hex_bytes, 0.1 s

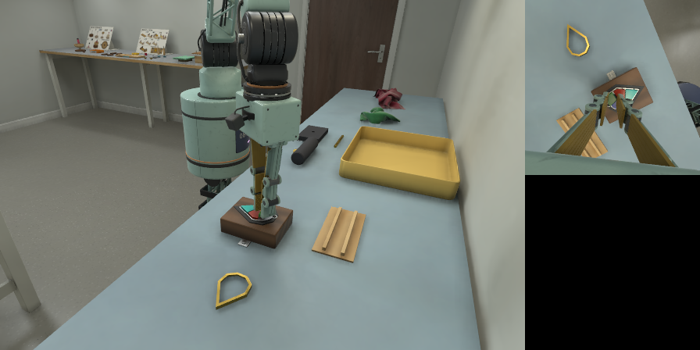R 11 379 596, 0 100 -1, -48 1 88, 21. Camera 462, 1 46 89, 100 -2 0

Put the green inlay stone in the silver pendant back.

7F97F881B800800800E32
